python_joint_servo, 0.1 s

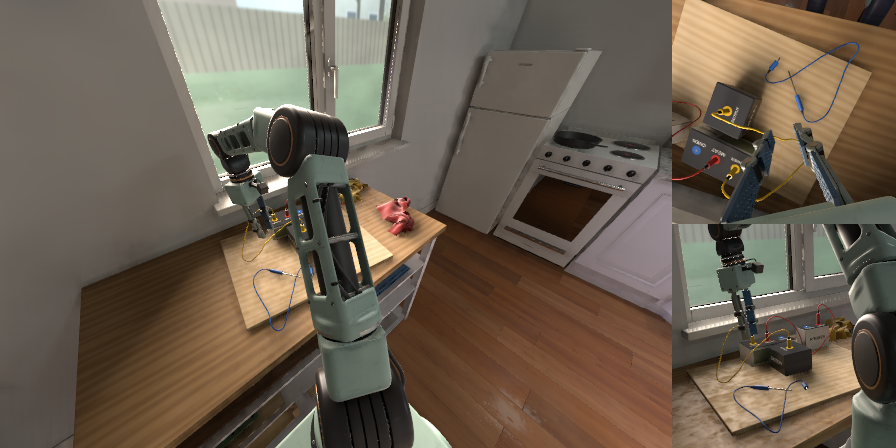R joints 28 38 32 75 -26 77 -24, 573 -113 174, -9 -11 -99, -50 87 -5, 36. Torso joints 310. Base. Camera -15 79 639, 60 -51 -62, -65 -76 0
arm.servo_j([0.484, 0.667, 0.552, 1.316, -0.453, 1.352, -0.413])
arm.gripper.move(0.036)
torso.move(0.310)
base.move(0.000, 0.000, 0.000)

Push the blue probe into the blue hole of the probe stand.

arm.servo_j([0.365, 0.746, 0.511, 1.245, -0.511, 1.494, -0.366])
